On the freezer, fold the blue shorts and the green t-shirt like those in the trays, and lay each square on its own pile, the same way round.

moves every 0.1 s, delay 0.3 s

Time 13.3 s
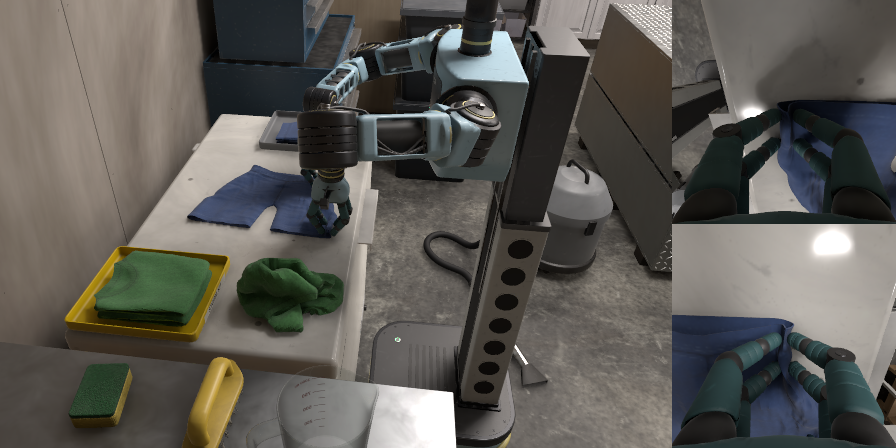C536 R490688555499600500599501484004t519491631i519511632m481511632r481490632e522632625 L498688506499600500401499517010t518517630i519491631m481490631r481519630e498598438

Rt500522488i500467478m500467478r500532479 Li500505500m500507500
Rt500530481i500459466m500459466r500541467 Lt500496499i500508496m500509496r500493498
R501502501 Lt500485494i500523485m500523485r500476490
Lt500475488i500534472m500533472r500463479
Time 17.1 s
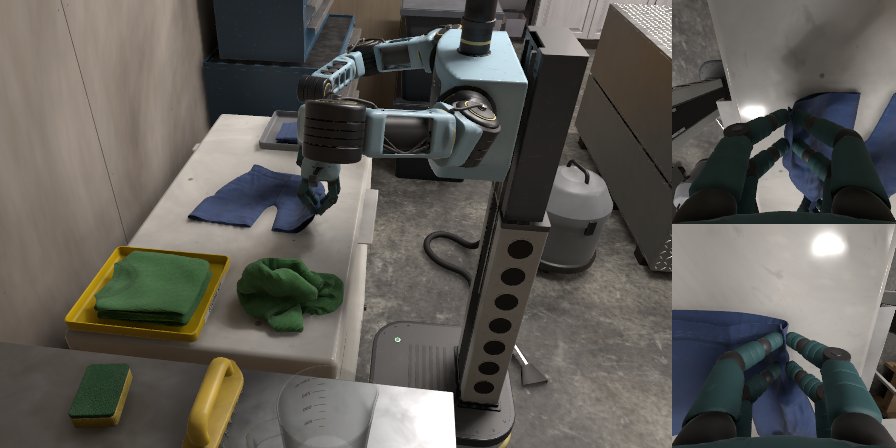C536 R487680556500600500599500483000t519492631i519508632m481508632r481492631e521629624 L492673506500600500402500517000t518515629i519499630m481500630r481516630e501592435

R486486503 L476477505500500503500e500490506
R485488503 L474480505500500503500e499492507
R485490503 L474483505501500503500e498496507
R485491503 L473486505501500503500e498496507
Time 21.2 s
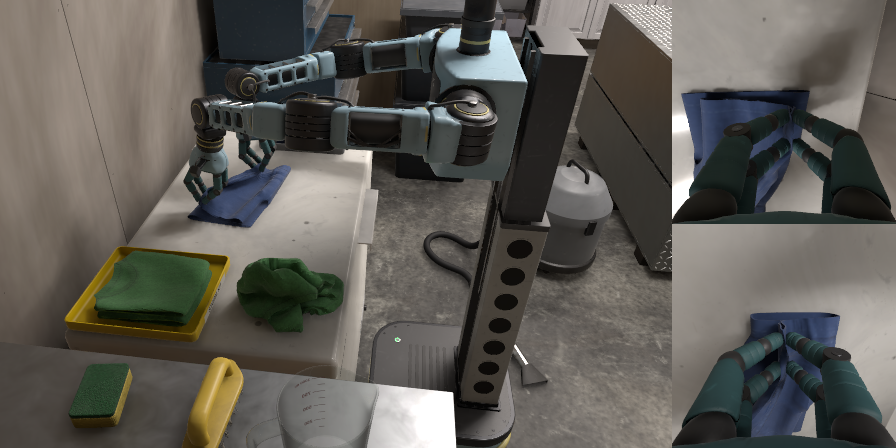C536 R450681564513599498598486483000t519492631i519508632m481508632r481492631e509623604 L424678521483599503404483520000t518515629i519499630m481500630r481516630e491607471

R501503501
hold
R502500501
hold
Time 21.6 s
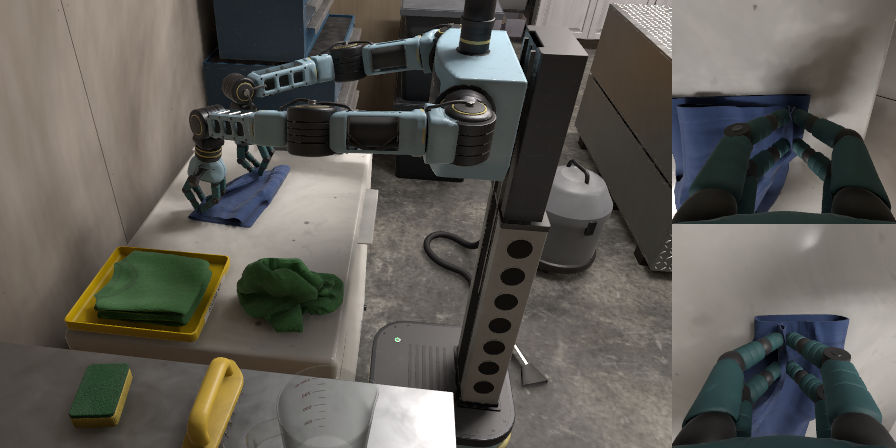C536 R449684564515599498597485483000t519492631i519508632m481508632r481492631e509624602 L422684522483599503404483520000t518515629i519499630m481500630r481516630e491611474

hold
L502498497
R503499501500499500500 L504498496499499499500
R503498501500499499500 L505497495
R504498502 L507497495499499498500
R503498502 L507497495
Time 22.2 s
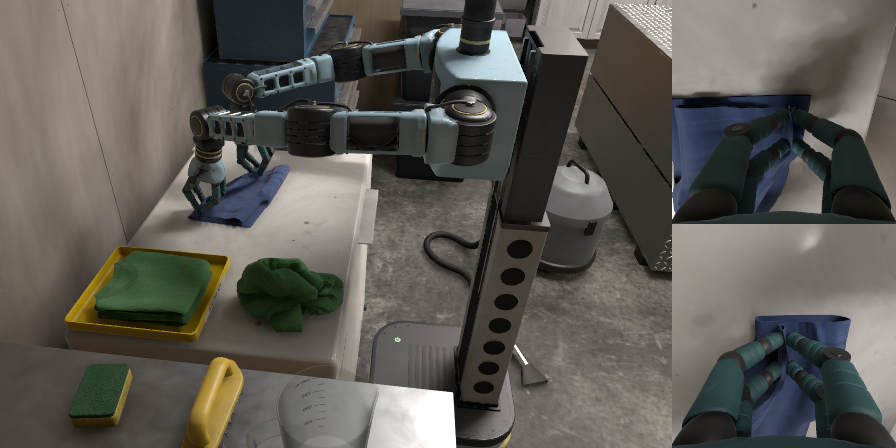C536 R449684564515599498597485483000t519492631i519508632m481508632r481492631e509624601 L422684522483598503404483520000t518515629i519499630m481500630r481516630e491612474

R504498502 L506497495499500498500
L505498496
hold
hold
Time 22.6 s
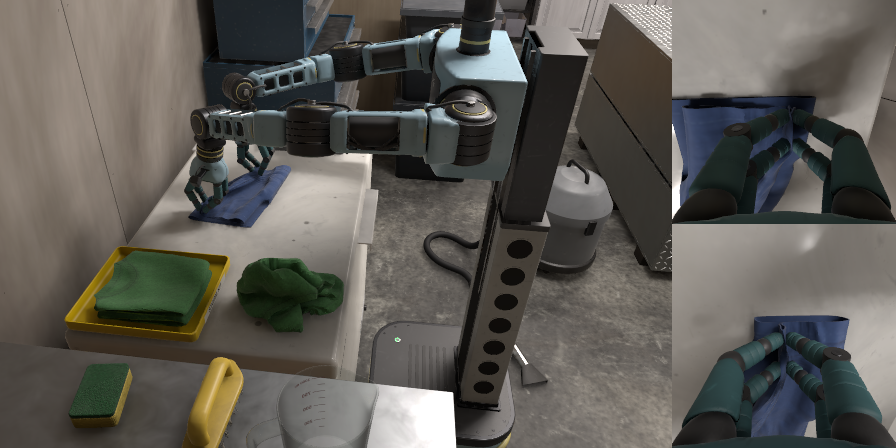C536 R449683565516599498597484484000t519492631i519508632m481508632r481492631e509624601 L424684521485599502403485520000t518515629i519499630m481500630r481516630e491611473

hold
hold
R502499500 L502499499500500500500
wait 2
L501499499
R502499500 L502499499
hold
L502499499
hold
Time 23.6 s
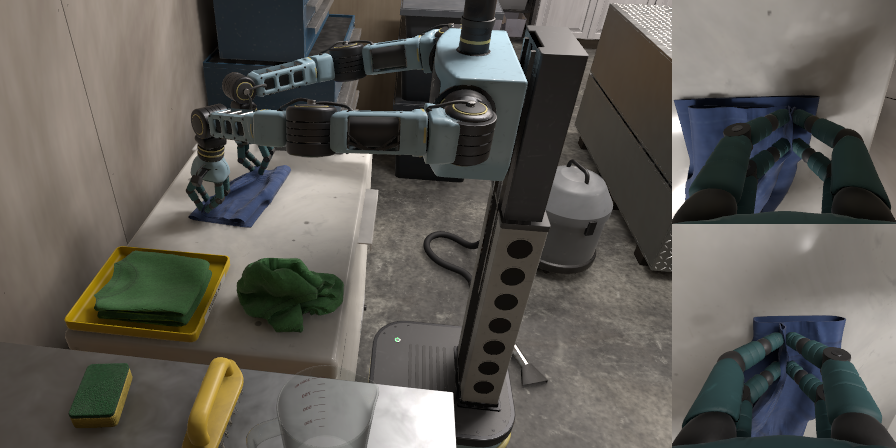C536 R449683564516599498597484484000t519492631i519508632m481508632r481492631e509624602 L425683521486599502403486520000t518515629i519499630m481500630r481516630e491610472

hold
R502499501t500525484i500462471m500463471r500537472 L501500498t500477488i500532473m500530473r500465478
R502499502t500508494i500482487m500482487r500518488 L501500497t500491496i500512490m500510490r500482491
Rt500485500i500511498m500512498r500489499 Lt500509501i500482500m500480500r500506500
Rt500475500i500524499m500525499r500475500 L501499497t500518502i500468501m500468502r500518502
Rt500473501i500528500m500528500r500472501 Lt501521502i500465501m500465502r500523503
Rt500483500i500521500m500521500r500479500 Lt500513501i500477501m500476501r500517502
R501497500t500495500i500509500m500509500r500491500 L501497500t500504500i500491500m500490500r500507500
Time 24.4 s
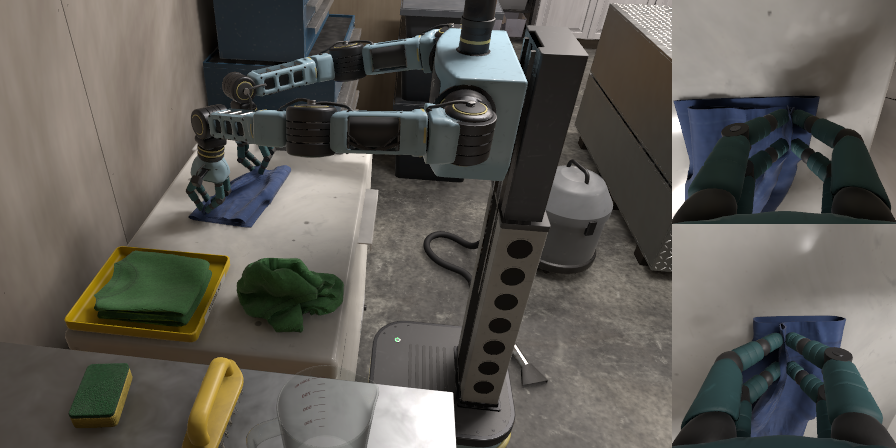C536 R449683565516599498597484483006t519487630i519510630m481510630r481490630e509624602 L425683520486599502403486520006t518517629i519494629m481494629r481514628e491610472

R500494500m500502500r500498500 L501494500m500499500
R500490500m500499500r500501500 L501490500
R501487500 L501487499
R502483500 L501483499
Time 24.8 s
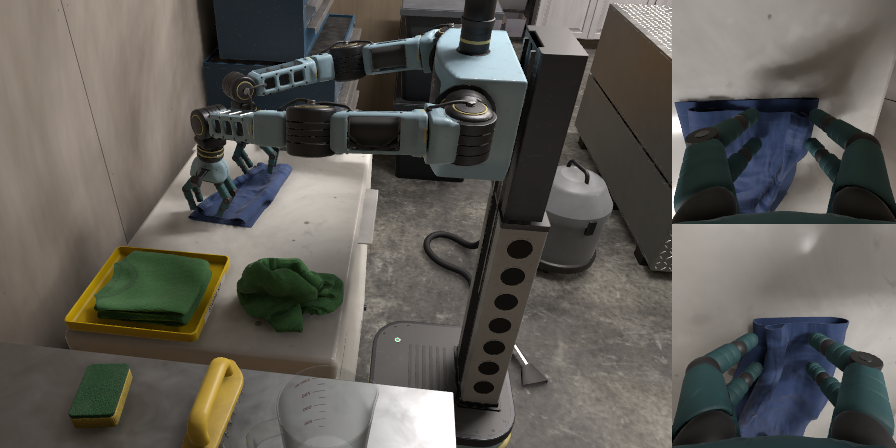C536 R449683565516599498597484484052t519465631i519533631m481534631r481466631e509624602 L425683520486599502403486520051t518534631i519467631m481466631r481534631e491610472

R502480500 L501480500
R502478500 L502478500
R501477500 L502476500
R501478500 L502477499
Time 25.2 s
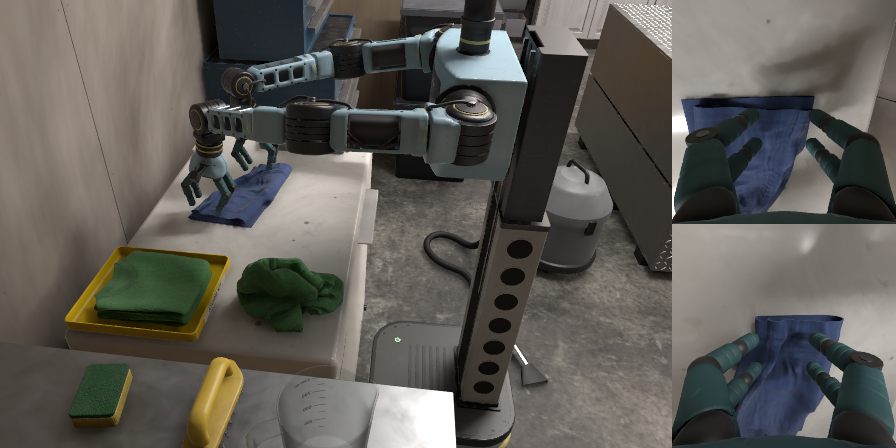C536 R449679565516599498597484484051t519466631i519534631m481533631r481467631e508622602 L424680520486599502403486520050t518533631i519467631m481467631r481533631e491609471

R501481500 L502480499
R502488499 L502486499
hold
hold
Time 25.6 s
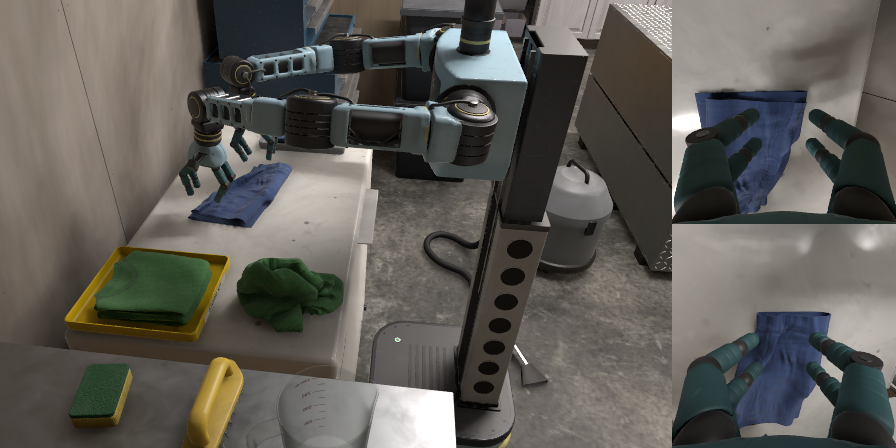C536 R449672565516599498597484484051t519466631i519534631m481533631r481467631e508619603 L424672520486599502403486520050t518533631i519467631m481467631r481533631e491605470

hold
hold
hold
hold
